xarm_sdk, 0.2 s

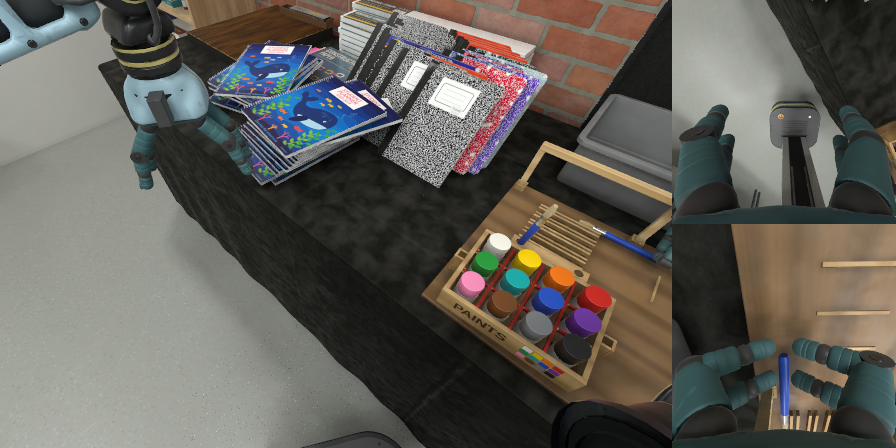R 308 -689 17, -1 0 -100, -56 83 0, 13, tips 19 -15 109, 19 15 109, -19 15 109, -19 -15 109. L 503 96 236, 0 0 -100, 0 -100 0, 112, tips 19 66 131, 19 -66 131, -19 -66 131, -19 66 131. Base. Camera 127 -18 528, 62 -13 -78, -21 -98 0
right.set_servo_cartesian([307.8, -689.1, 16.9, 179.8, -0.4, -145.8])
right.set_gripper_position(103)
right.move_thumb(18.7, -14.6, 108.8)
right.move_index(18.6, 15.0, 109.3)
right.move_middle(-18.6, 14.7, 109.1)
right.move_ring(-18.6, -14.6, 109.1)
left.set_servo_cartesian([503.1, 96.1, 236.2, -179.9, 0.1, 0.0])
left.set_gripper_position(850)
left.move_thumb(18.6, 66.1, 131.0)
left.move_index(18.6, -66.1, 131.0)
left.move_middle(-18.6, -66.1, 131.0)
left.move_ring(-18.6, 66.1, 131.0)
base.move(0.0, 0.0, 0.0)

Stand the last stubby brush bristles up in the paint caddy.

right.set_servo_cartesian([308.4, -689.2, 3.5, 179.8, -0.3, -145.8])
right.move_thumb(18.7, -14.8, 108.8)
right.move_index(18.6, 15.3, 109.5)
right.move_middle(-18.6, 14.7, 109.2)
right.move_ring(-18.6, -14.6, 109.2)
left.set_servo_cartesian([503.4, 95.9, 236.1, -180.0, 0.1, 0.0])
base.move(0.0, -0.1, 0.0)
